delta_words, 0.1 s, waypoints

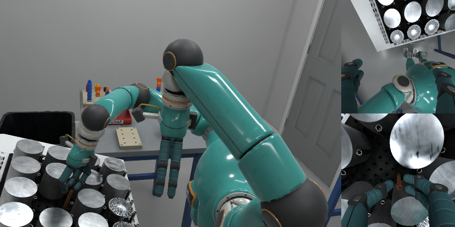R -220 612 722, -29 95 -7, 42 20 89, 19, tips 0 -17 145, 12 18 146, -12 20 147. L 40 386 545, 0 100 0, 5 0 100, 126, tips 0 75 145, 12 -74 147, -12 -74 147. Base. Camera 1630, 5 43 90, 99 -12 0

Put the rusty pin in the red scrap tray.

R left 3 down 12 near 4 tipaway 0 open 1t500500499i500500499m500500500 L right 0 tipaway 0 B500499500
